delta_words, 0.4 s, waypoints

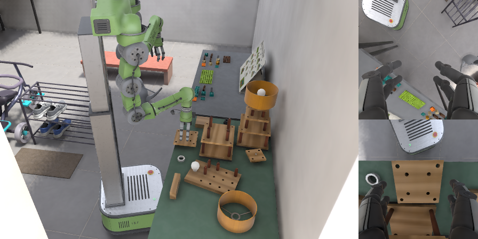R 51 1139 1442, 0 100 0, 14 0 99, 126, tips 18 -74 147, 18 74 147, -18 74 146, -18 -74 146. L -148 963 2072, 0 100 0, -53 0 85, 69, tips 18 43 147, 18 -43 147, -18 -43 146, -18 43 147. Base. Camera 1228, 1 59 81, 100 -1 0

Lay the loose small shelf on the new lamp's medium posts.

R down 4 tipaway 0 close 1t500498499i500502499m500501499r500499499 L right 0 open 1i500500499m500500500r500499499 B500500500
